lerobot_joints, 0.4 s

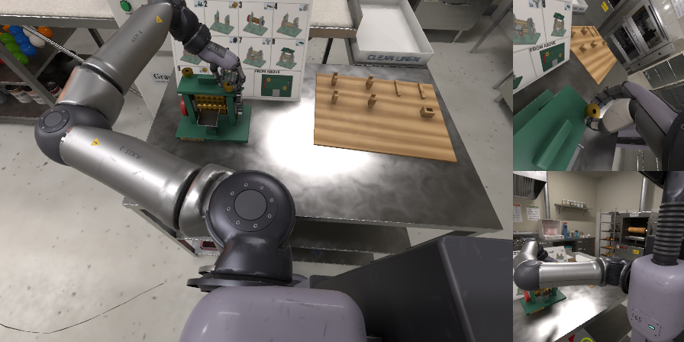R joints 92 15 -99 94 52 -86 71, 163 -550 166, 1 0 -100, -100 5 -1, 22, tips 12 22 104, 20 56 105, 6 57 105, -9 36 47. Torso joints 714. Base. Head -86 60. Camera 56 -68 570, 4 -50 -87, -100 -7 0
{"j1.pos": 92.4, "j2.pos": 15.5, "j3.pos": -98.8, "j4.pos": 94.5, "j5.pos": 52.3, "j6.pos": -86.4, "j7.pos": 71.0, "grip.pos": 27, "thumb_x.pos": 12.2, "thumb_y.pos": 21.7, "thumb_z.pos": 104.0, "index_x.pos": 20.0, "index_y.pos": 55.9, "index_z.pos": 105.1, "middle_x.pos": 5.8, "middle_y.pos": 56.8, "middle_z.pos": 104.9, "ring_x.pos": -8.7, "ring_y.pos": 36.3, "ring_z.pos": 46.9, "t1.pos": 714.2, "forward.pos": 0.0, "left.pos": 0.0, "turn_left.pos": 0.0, "pan.pos": -85.9, "tilt.pos": 60.0}

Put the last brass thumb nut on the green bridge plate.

{"j1.pos": 98.9, "j2.pos": 27.8, "j3.pos": -95.1, "j4.pos": 78.9, "j5.pos": 47.8, "j6.pos": -106.1, "j7.pos": 108.0, "grip.pos": 9, "thumb_x.pos": 15.2, "thumb_y.pos": 37.7, "thumb_z.pos": 99.0, "index_x.pos": 18.4, "index_y.pos": 49.0, "index_z.pos": 103.1, "middle_x.pos": 5.4, "middle_y.pos": 50.1, "middle_z.pos": 103.0, "ring_x.pos": -8.7, "ring_y.pos": 35.8, "ring_z.pos": 47.0, "t1.pos": 715.5, "forward.pos": 0.1, "left.pos": 0.0, "turn_left.pos": 0.0, "pan.pos": -85.8, "tilt.pos": 60.0}
